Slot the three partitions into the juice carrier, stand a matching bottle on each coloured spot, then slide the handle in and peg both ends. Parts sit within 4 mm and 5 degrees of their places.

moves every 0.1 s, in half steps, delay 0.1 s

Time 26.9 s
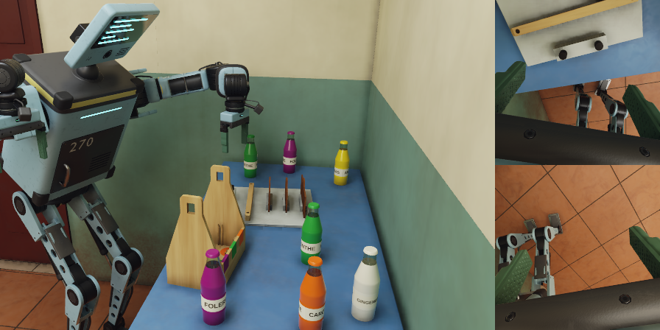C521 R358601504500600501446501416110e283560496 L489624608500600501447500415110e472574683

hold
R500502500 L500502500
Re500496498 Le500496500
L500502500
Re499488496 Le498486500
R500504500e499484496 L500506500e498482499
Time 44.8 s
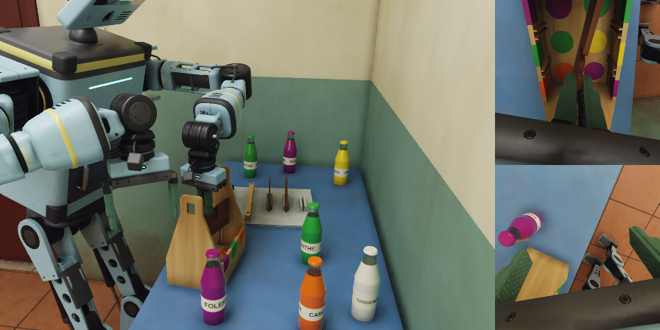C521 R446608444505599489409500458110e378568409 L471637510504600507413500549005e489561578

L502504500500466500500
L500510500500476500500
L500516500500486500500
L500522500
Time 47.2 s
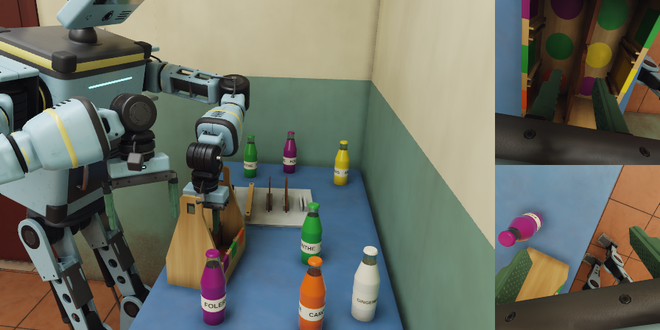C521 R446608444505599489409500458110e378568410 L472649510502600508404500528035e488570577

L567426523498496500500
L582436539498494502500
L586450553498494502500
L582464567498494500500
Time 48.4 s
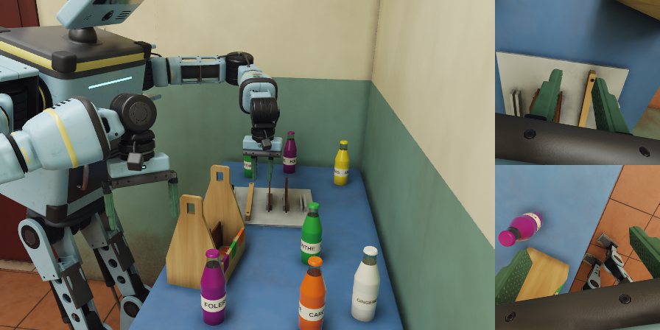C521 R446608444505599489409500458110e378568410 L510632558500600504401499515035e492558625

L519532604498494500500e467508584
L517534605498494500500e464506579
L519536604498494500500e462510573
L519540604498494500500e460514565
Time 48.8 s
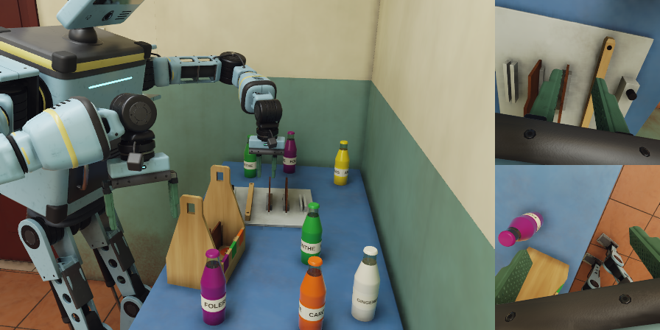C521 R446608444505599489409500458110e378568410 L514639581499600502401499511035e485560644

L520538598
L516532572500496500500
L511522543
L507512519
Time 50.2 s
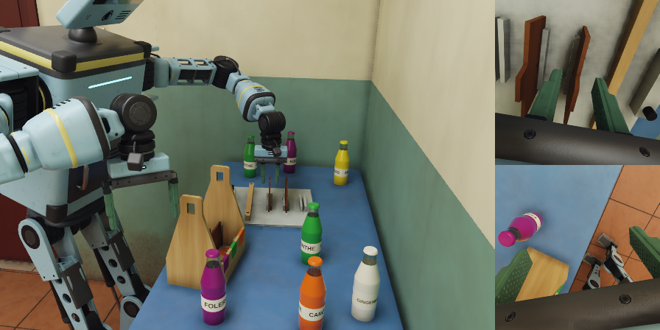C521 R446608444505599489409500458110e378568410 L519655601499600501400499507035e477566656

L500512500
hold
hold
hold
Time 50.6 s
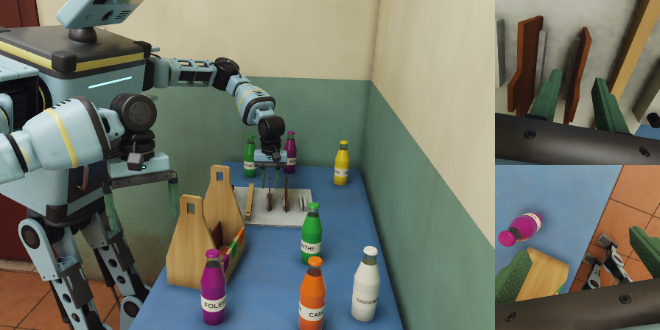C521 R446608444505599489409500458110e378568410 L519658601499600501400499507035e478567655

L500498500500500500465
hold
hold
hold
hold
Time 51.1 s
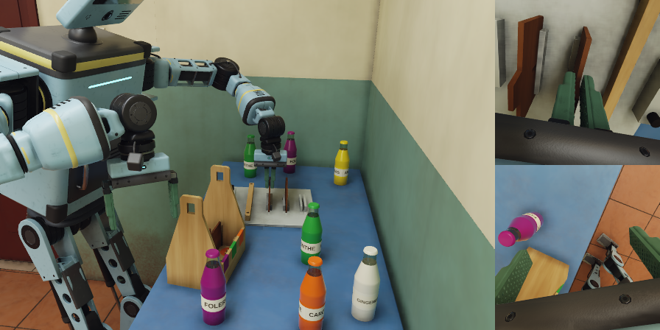C521 R446608444505599489409500458110e378568410 L519658601499600501400499507005e478567655

hold
L500492500
L500478500
L499464496
L501456492e499480504
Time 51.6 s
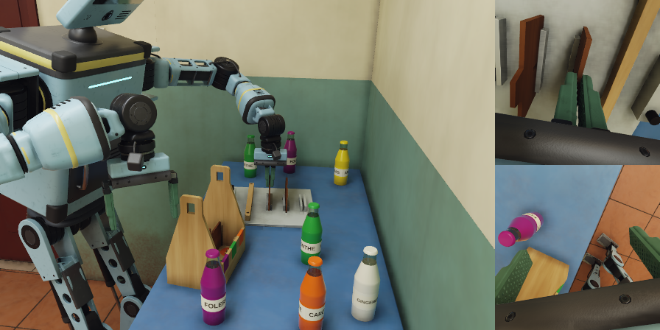C521 R446608444505599489409500458110e378568410 L519655601499600501400499507005e477566656

L502452475500498500500e509478492
L508452448500496500500
L512452423500490502500
L517448410500482500500
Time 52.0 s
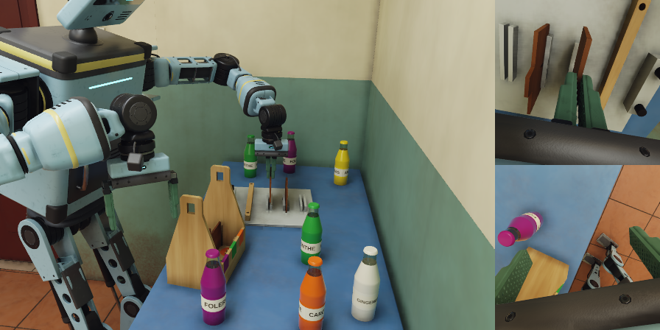C521 R446608444505599489409500458110e379568409 L519646595499600501400499506005e479562654

L519448408500474500500
L519450408500470500500
L519450406500468500500e532478424
L516452404500466500500e529476418
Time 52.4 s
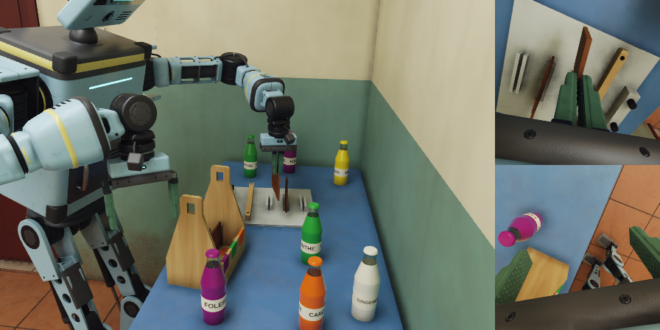C521 R446608444505599489409500458110e379568409 L523634575499600501401499488005e487560640

L516452404500466500500e525480417
L514456402500466500500e518484416
L508456401500464498500e514482413
L504458400500464498500e509482409
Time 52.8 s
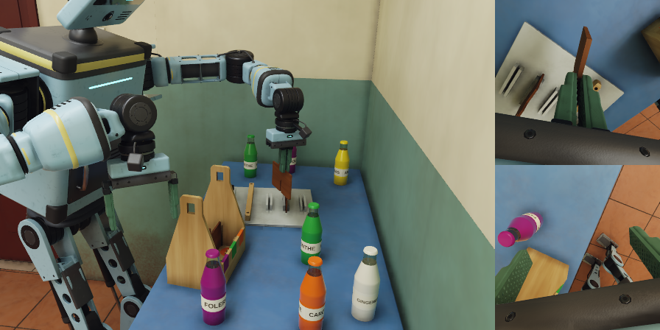C521 R446608444505599489409500458110e378568409 L527624554499600501407499463005e493555621

L493464400500464500500e505486408
L483470399500462500500e499488411
L464480405498462500500e495490422
L443496416498464500500e493494436
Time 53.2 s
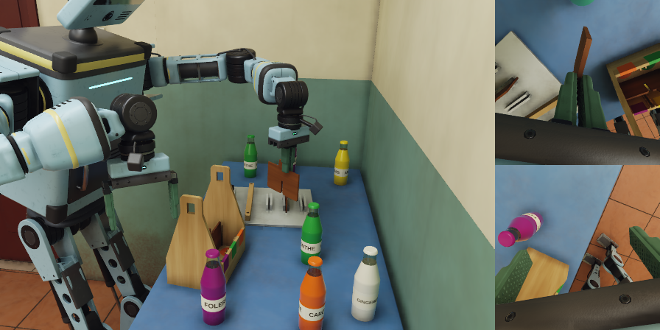C521 R446608444505599489409500458110e379568409 L526616532499600501421500438005e494552601

L426510431500464500500
L411526452500464500500
L404536473500466500500
L403542490500468500500
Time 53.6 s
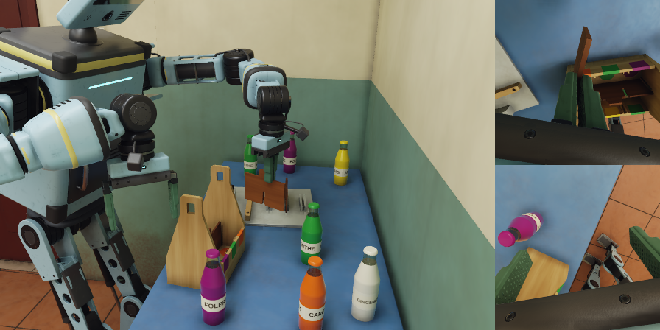C521 R446608444505599489409500458110e378568410 L510618517500600501441501419005e492551591

L403546502500468500500e501508504
L402548510498468500500e501508504
L413544512498472502500e500510502
L427542514500478502500
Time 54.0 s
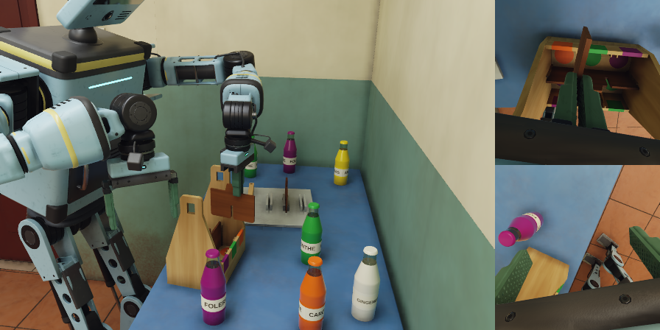C521 R446608444505599489409500458110e378568410 L489627516501600501462501408005e493553591

L453534512500488502500
L479526506
L496516503500498500500
hold
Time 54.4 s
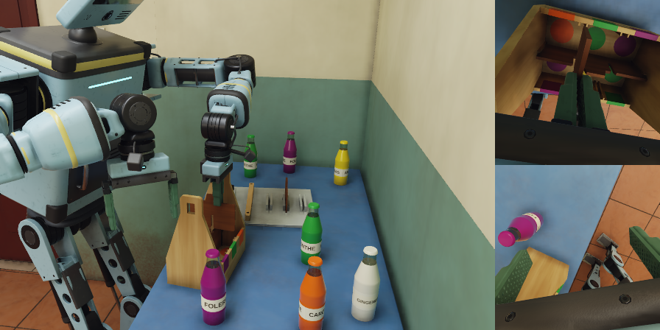C521 R446608444505599489409500458110e378568410 L478635519499600500471500404005e493557591

hold
hold
L500508500
L500518500500500502500
L500524500
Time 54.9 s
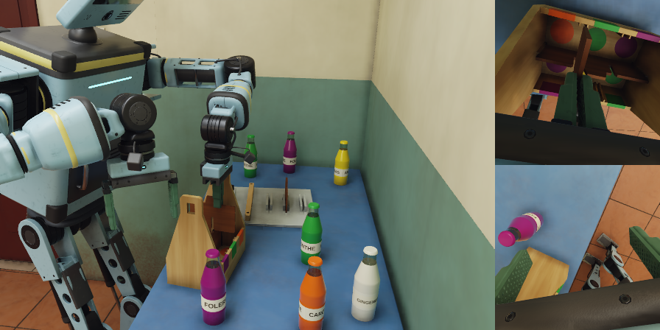C521 R446608444505599489409500458110e378568410 L478637519500600500472500404005e493557591

L500524500
L500528500
L500532500
L500542500
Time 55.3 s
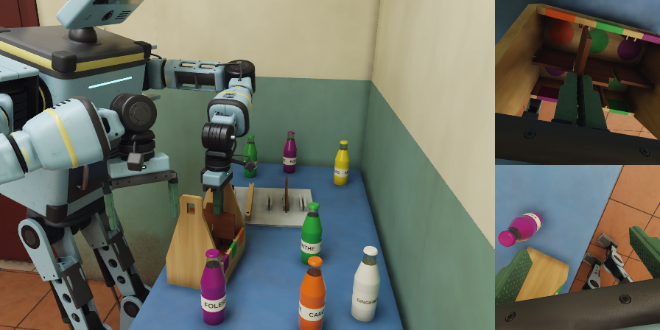C521 R446608444505599489409500458110e378568410 L478642519499600501472500404005e493561590

L500552500e498524488
L500554500
L500548498
L500536500
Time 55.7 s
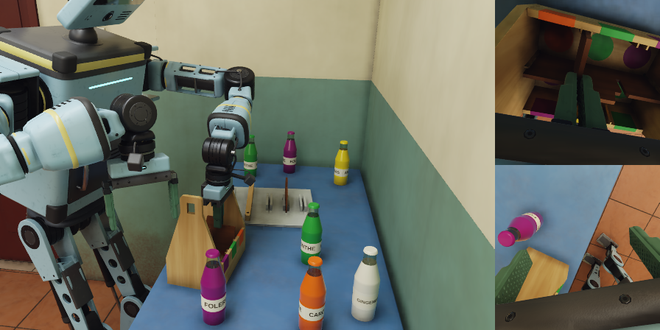C521 R446608444505599489409500458110e379568409 L478653519499600501472500404005e492567588

L500524500
L500512500
hold
hold
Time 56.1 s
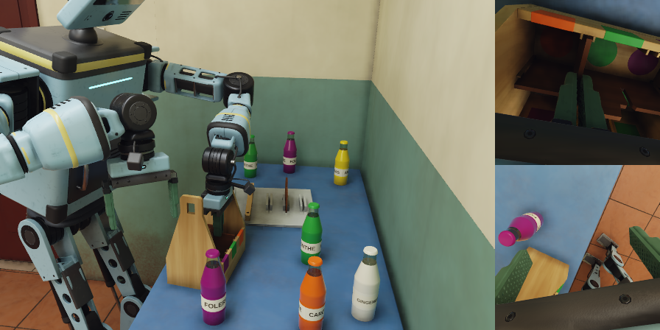C521 R446608444505599489409500458110e378568409 L478658519499600501472500404005e491570587

hold
hold
L500504500500500500531
hold
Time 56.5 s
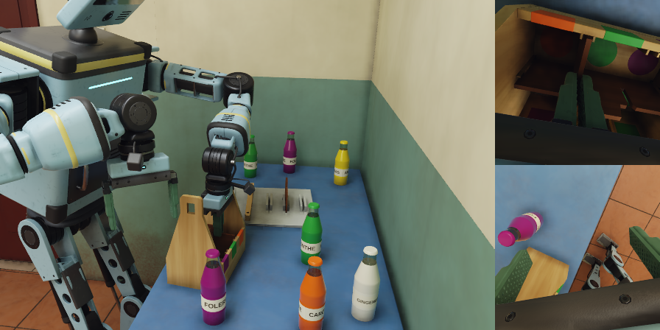C521 R446608444505599489409500458110e378568409 L478658519499600501472500404005e492570587

hold
hold
hold
hold
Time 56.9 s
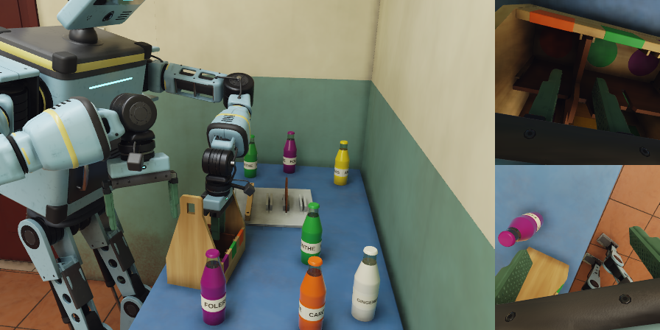C521 R446608444505599489409500458110e378568409 L478659519499600501472500404036e491570587

L500496500
L500484500
L502470500
L509464494500502500500
L520466489500506500500
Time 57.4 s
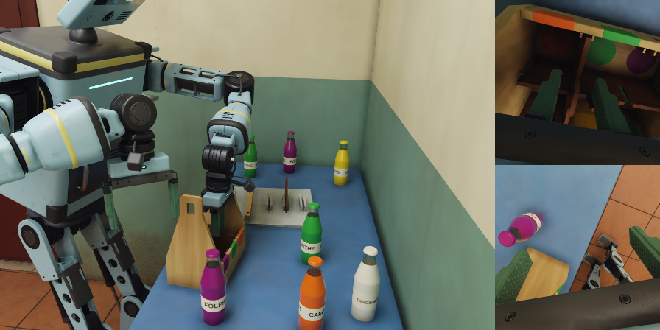C521 R446608444505599489409500458110e378568409 L478655519499600501472500404036e492568588

L551478479500514500500
L580488470500524500500e494494479
L599492475500528500500
L606488489500532500500
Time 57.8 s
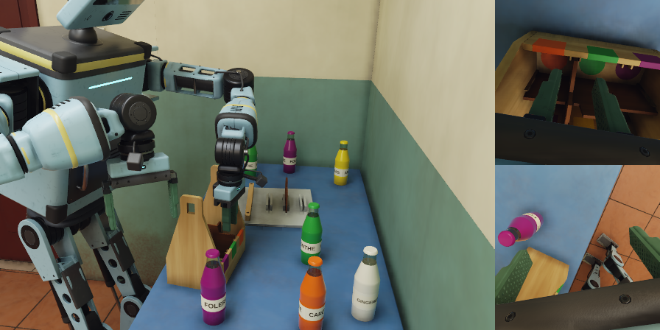C521 R446608444505599489409500458110e378568409 L489650515499600501462500408036e492566586

L602490517500534500500
L598486540500536498500
L584484567500538498500e512488547
L566486582500538500500e513484565
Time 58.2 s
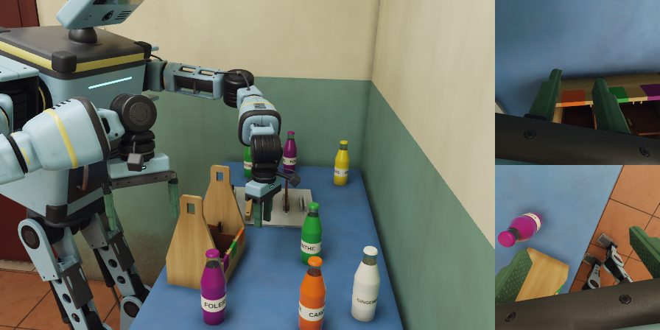C521 R446608444505599489409500458110e378568410 L511647517499600501440500420036e492567587

L552486595500538500500e511486579
L539490601500538500500e509488588
L529490603500538498500e503486591
L524494606500538500500e497490590
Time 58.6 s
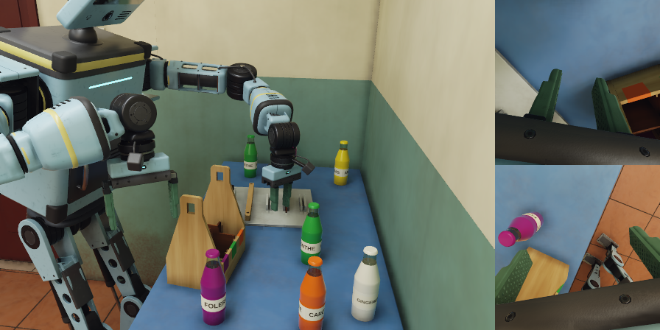C521 R446608444505599489409500458110e378568409 L523644537499600501420500440036e494564603

L522492606500538500500e491490591
L518496609500538500500e486492589
L514498609500538500500e482494586
L514498607500538500500e477494583
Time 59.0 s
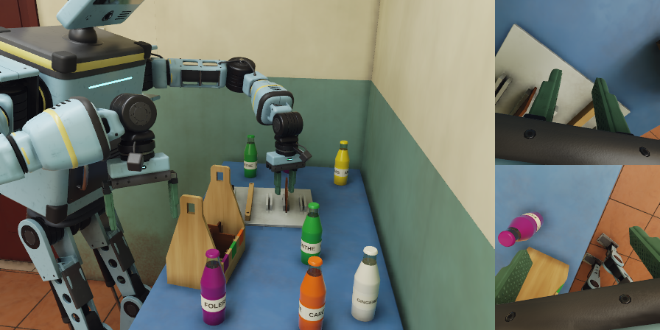C521 R446608444505599489409500458110e378568409 L528643560499600501406500465036e492562623

L514504607502536500500e474498577
L514508607502532500500e471502572
L517510605500530500500e470502564
L518516596500528500500
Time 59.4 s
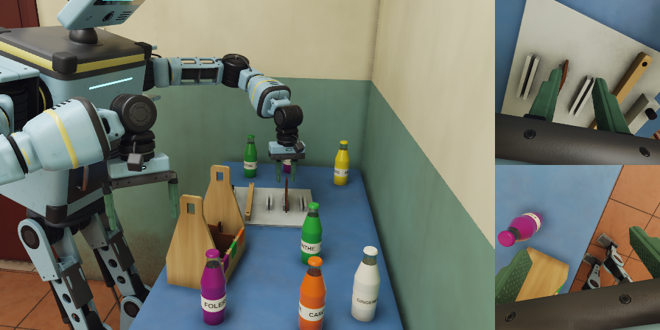C521 R446608444505599489409500458110e378568409 L531644584500600501400500491036e487561641

L513522569500520500500
L510520537500512500500
L504512512
L500504502
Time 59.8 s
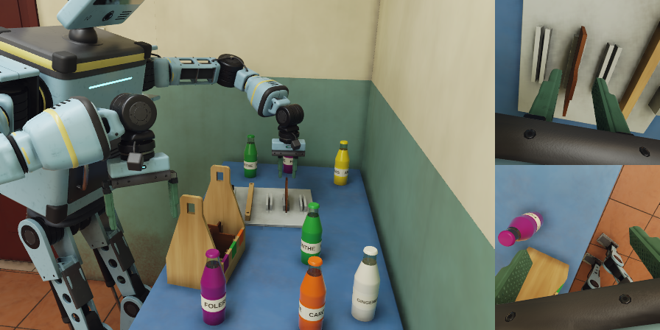C521 R446608444505599489409500458110e378568409 L534647599499600500400499507036e482563649

hold
hold
L500512500
L500526500
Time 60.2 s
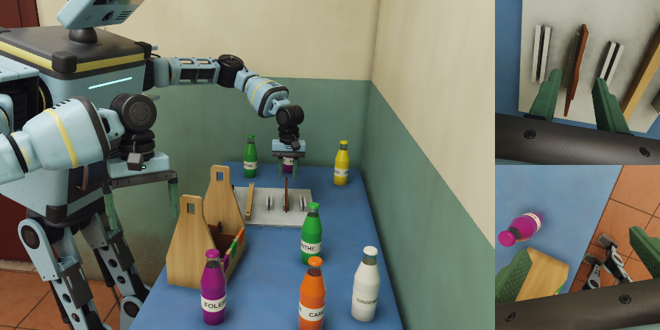C521 R446608444505599489409500458110e378568409 L534648599499600500400499507036e482563649

L500536500
L502536500
L500530502
L500522500
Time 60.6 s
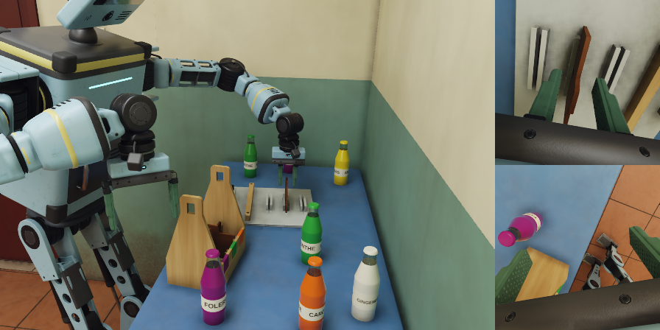C521 R446608444505599489409500458110e378568409 L534656600499600500400499507036e483566647

L500510500
hold
L500500500
hold
L500500500502500500465
hold
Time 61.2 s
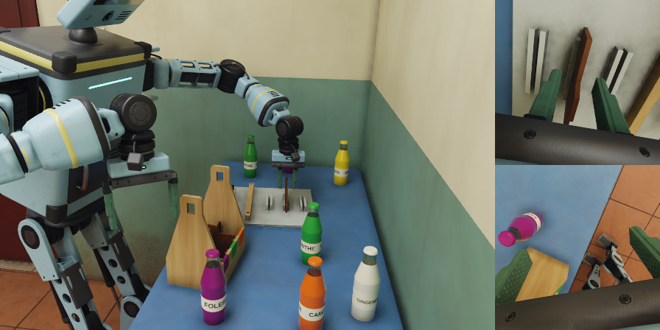C521 R446608444505599489409500458110e378568409 L534658600499600500400499507036e483568646

hold
hold
hold
hold
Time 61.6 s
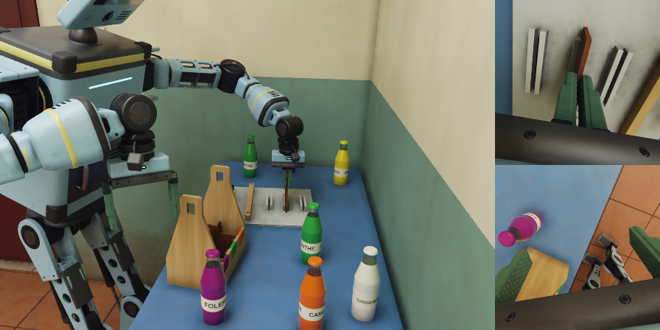C521 R446608444505599489409500458110e378568409 L534657599500600501400500507005e484567646

L500498500
L500486500
L500470500
L501458496e497476507
L502452486500496500500
